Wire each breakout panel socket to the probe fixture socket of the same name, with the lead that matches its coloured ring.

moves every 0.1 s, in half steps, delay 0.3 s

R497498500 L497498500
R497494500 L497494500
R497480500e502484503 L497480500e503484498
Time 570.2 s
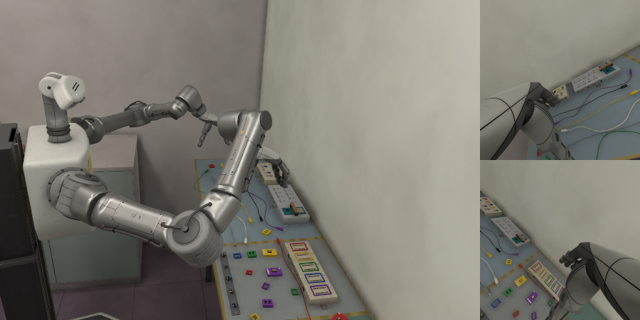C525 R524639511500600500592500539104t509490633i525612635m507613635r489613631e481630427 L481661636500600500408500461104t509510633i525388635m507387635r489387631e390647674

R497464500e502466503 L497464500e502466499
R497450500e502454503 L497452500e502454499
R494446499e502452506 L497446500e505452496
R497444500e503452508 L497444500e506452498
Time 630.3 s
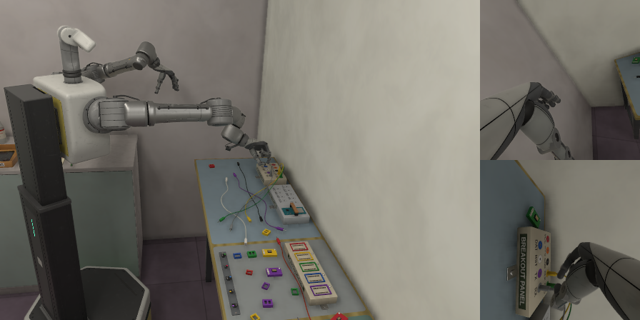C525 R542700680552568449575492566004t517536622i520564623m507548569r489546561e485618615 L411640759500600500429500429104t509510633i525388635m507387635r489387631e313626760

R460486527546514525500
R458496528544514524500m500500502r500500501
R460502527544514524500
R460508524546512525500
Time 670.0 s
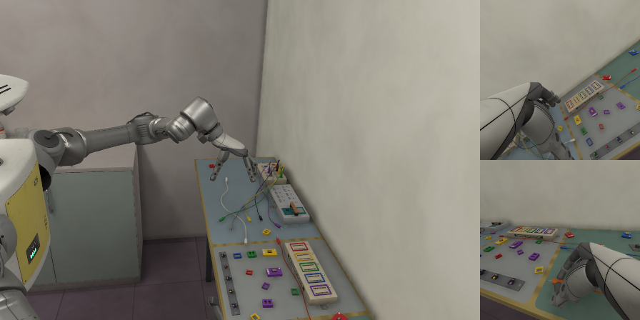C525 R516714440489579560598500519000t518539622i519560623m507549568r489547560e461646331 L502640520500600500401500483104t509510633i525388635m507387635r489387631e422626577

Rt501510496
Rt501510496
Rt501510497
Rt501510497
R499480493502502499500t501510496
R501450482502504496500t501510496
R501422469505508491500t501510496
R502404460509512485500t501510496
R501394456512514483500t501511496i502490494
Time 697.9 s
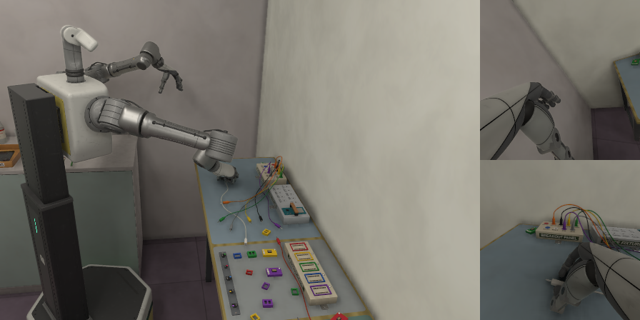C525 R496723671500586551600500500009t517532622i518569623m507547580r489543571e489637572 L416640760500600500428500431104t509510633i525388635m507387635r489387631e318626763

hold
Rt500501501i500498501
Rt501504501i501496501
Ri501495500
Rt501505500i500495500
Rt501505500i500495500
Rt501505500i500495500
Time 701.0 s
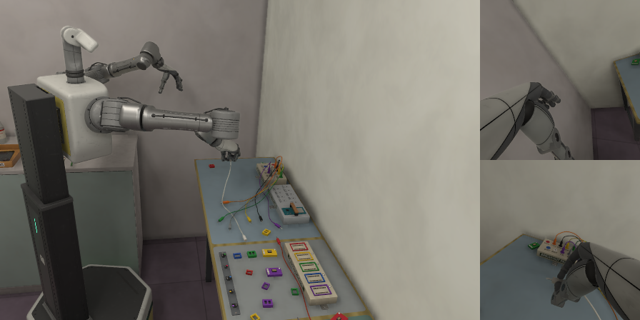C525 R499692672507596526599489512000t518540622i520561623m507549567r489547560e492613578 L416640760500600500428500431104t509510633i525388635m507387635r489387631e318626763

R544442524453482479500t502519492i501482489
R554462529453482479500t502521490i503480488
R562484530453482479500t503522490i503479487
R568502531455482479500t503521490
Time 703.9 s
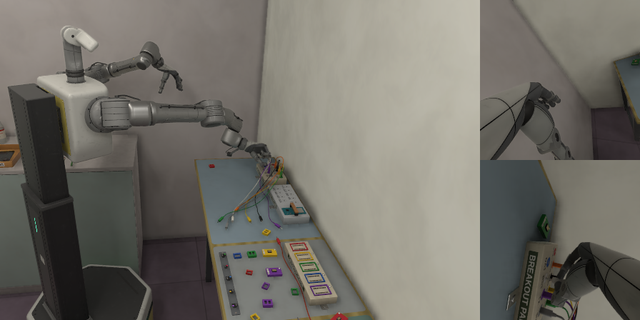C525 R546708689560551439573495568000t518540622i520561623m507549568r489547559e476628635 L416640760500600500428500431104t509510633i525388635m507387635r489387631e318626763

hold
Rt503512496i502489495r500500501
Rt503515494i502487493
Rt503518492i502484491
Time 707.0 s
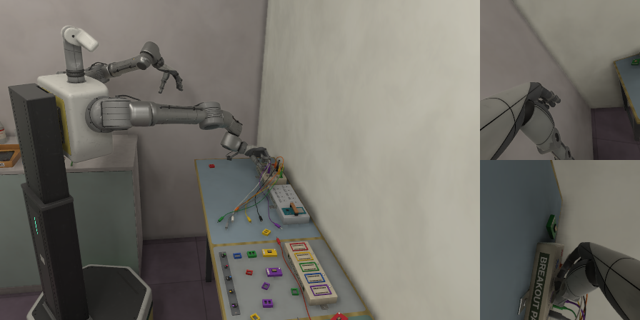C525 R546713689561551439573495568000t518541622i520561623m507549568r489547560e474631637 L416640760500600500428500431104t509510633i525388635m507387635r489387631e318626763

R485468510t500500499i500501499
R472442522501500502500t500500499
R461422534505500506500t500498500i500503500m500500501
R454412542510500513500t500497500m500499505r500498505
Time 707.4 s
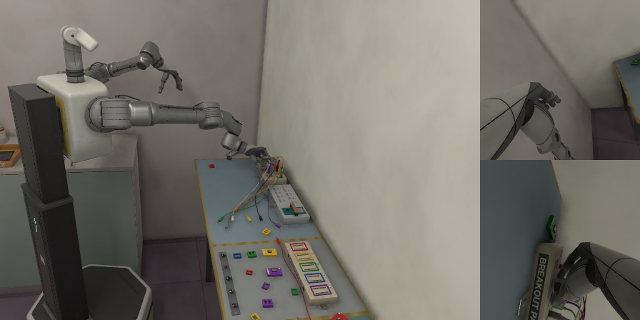C525 R545711689561551439573495568001t518538622i519563624m507549568r489547560e474629638 L415640760500600500428500431104t509510633i525388635m507387635r489387631e318626763

R443414548516500518500i499502501m500499506r500497507
R437426550520500522500t499497500i499502500m500500506r500497507
R427448556523498525500t499496500i499503500m500500506r500499505
R419468559525498529500t499497501m500500502r500500504e497486502
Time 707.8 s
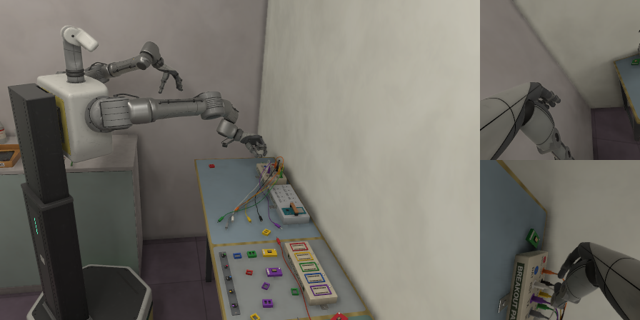C525 R538697697559556442573495569004t518537622i519565623m507549569r489546562e475618638 L415640760500600500428500431104t509510633i525388635m507387635r489387631e318626763

R416482562526498530500i500502500m499500502e497502505
R418486560529500530500m499500502
R418490560529500530500m500500502
R416492559529498530500m500500502
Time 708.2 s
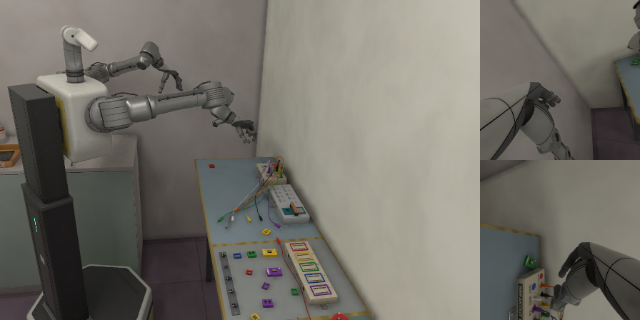C525 R522686710548574453572497569009t517533622i518568623m507548577r489543570e476609637 L415640760500600500428500431104t509510633i525388635m507387635r489387631e318626763

R418492560529498530500m500499501
R418492560529498530500m500499501
R418492560527498527500m500499501
R416492559523498525500m500500501
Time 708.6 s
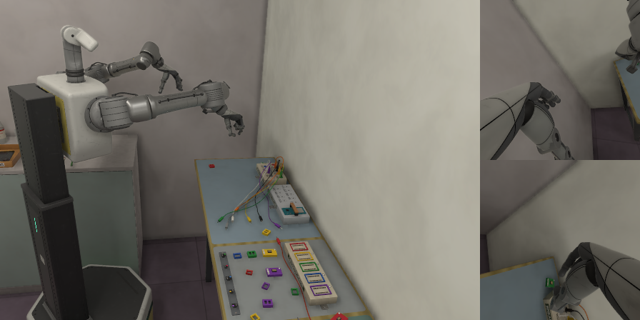C525 R503684724530591471572498569010t517533623i518569623m507548579r489544571e475609638 L415640760500600500428500431104t509510633i525388635m507387635r489387631e318626763

R421494555520498522500
R432496549516500518500
R443496540512500511500
R455496530508500507500
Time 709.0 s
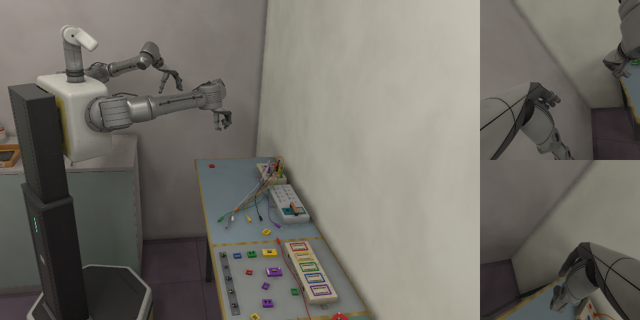C525 R484683739510599490571500570009t517533623i518569623m507547580r489544571e473612641 L415640760500600500428500431104t509510633i525388635m507387635r489387631e318626763

R475496517505500503500
hold
hold
R501498494
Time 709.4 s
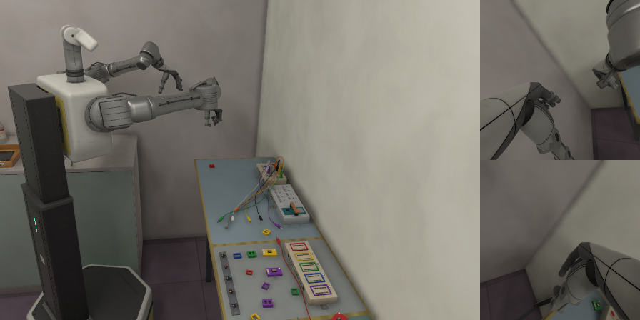C525 R470682750500600499571500570009t517533623i518569623m507547580r489544571e468614647 L415640760500600500428500431104t509510633i525388635m507387635r489387631e318626763

hold
B499496497
B497488491
R502496493 B494479484
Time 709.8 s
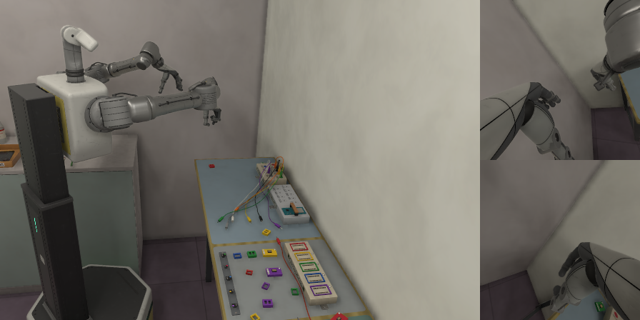C525 R470682750500600500571500570009t517533623i518569623m507547580r489544571e468614647 L415640760500600500428500431104t509510633i525388635m507387635r489387631e318626763

B492470478
B489462472
B487455467
B485450462
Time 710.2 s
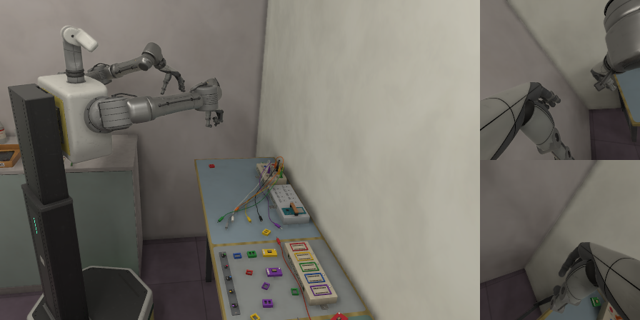C525 R475683743501600499573500568009t517533623i518569623m507547580r489544571e471614639 L421640755500600499426500433104t509510633i525388635m507387635r489387631e325626760

B484445458
B482440454
B481437451
B480435450
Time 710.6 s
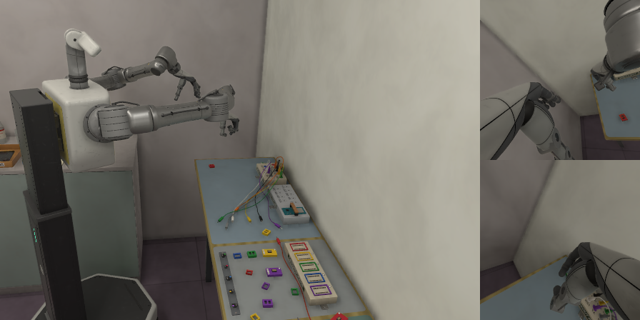C525 R500682705500600499580500559009t517533623i518569623m507547580r489544571e485614598 L448640723500600500419500442104t509510633i525388635m507387635r489387631e356626737

B480434450
B480434450
B480435450
B481438452
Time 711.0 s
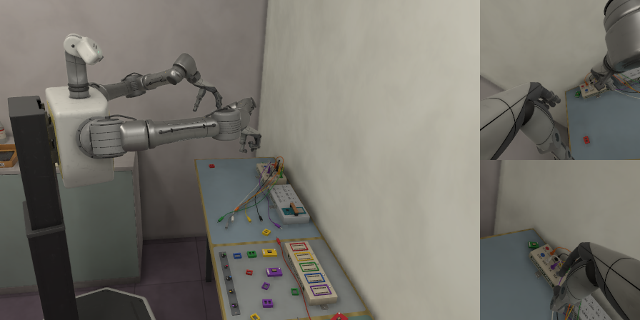C525 R526682654500600500588500547009t517533623i518569623m507547580r489544571e495614549 L476640679500600500411500454104t509510633i525388635m507387635r489387631e387626706

B482441455
B484446459
B486451463
B488458468
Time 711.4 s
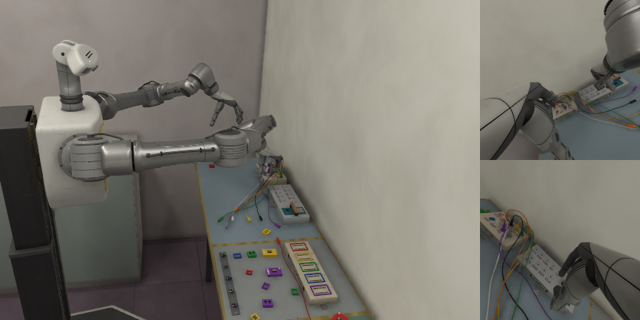C525 R541682606500600500594500535009t517533623i518569623m507547580r489544571e496614513 L495640637500600500406500467104t509510633i525388635m507387635r489387631e407626680

B490466474
B492474480
B495481486
B497490492
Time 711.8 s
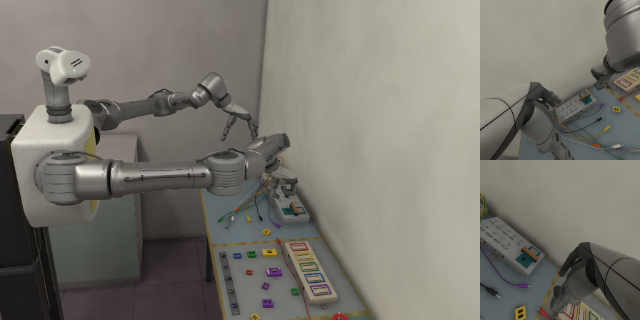C525 R549682558500600500597500523009t517533623i518569623m507547580r489544571e493614469 L508640595500600500402500479104t509510633i525388635m507387635r489387631e427626647

hold
hold
hold
hold
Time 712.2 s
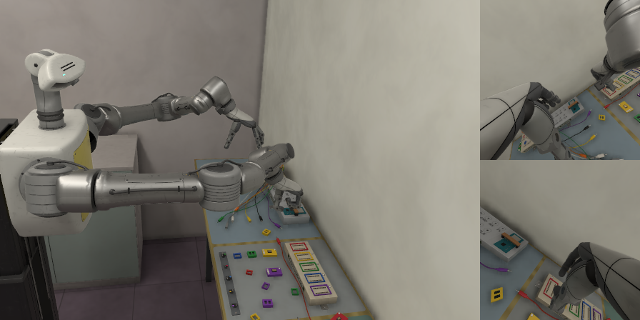C525 R550682544500600500598500519009t517533623i518569623m507547580r489544571e492614460 L510640582500600500402500482104t509510633i525388635m507387635r489387631e431626639

hold
hold
hold
hold
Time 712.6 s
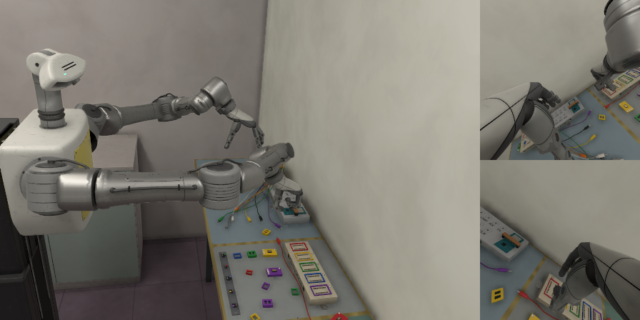C525 R550682545500600499598500519009t517533623i518569623m507547580r489544571e492614460 L510640584500600500402500482104t509510633i525388635m507387635r489387631e430626640

hold
hold
R496526498
R496556501
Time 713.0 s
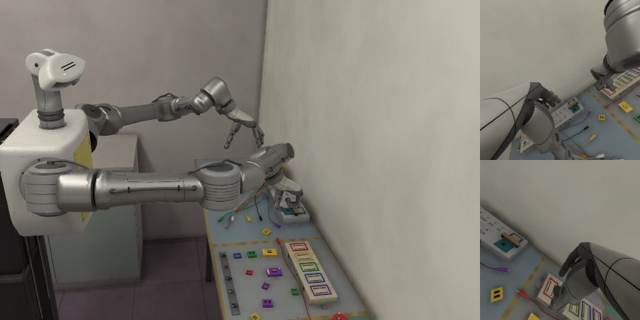C525 R550682545500600500598500519009t517533623i518569623m507547580r489544571e492614460 L510640583500600500402500482104t509510633i525388635m507387635r489387631e430626640

R495574504
R495580507
R494580502
R496570501
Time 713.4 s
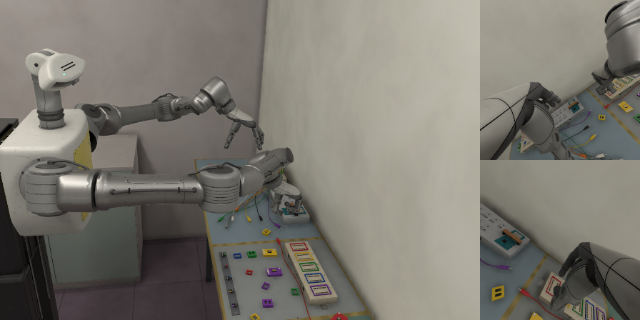C525 R550688545500600499598500519009t517533623i518569623m507547580r489544571e492617461 L510640583500600500402500482104t509510633i525388635m507387635r489387631e430626640

R496558498502500499500
R498546497
R498524497
hold
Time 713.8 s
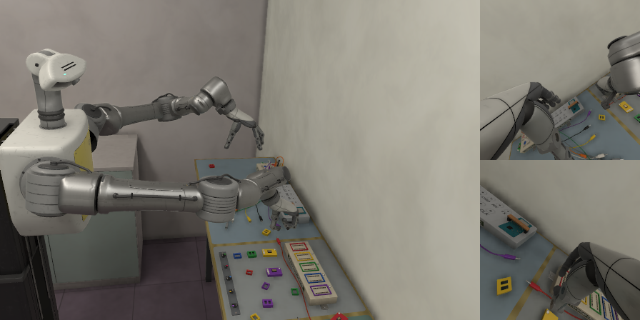C525 R550706547500600499598500519010t517533623i518569623m507547580r489544571e490627465 L510640583500600500402500482104t509510633i525388635m507387635r489387631e430626640

hold
hold
hold
hold
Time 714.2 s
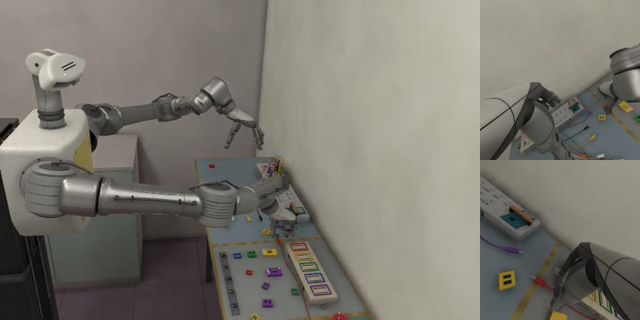C525 R549712547500600500598500519010t517533623i518569623m507547580r489544571e489631466 L510640583500600500402500482104t509510633i525388635m507387635r489387631e430626640

R499496496
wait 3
R495510509
R492524522500502500500
R491530525
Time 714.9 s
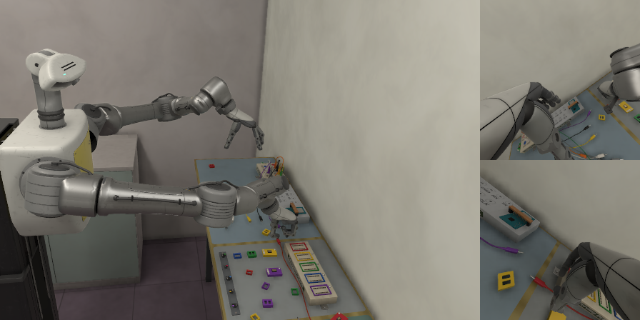C525 R550712546500600500598500519010t517533623i518569623m507547580r489544571e489631466 L510640583500600500402500482104t509510633i525388635m507387635r489387631e430626640

R493530523502502499500
R493524513502502499500
R495518504
R499512498
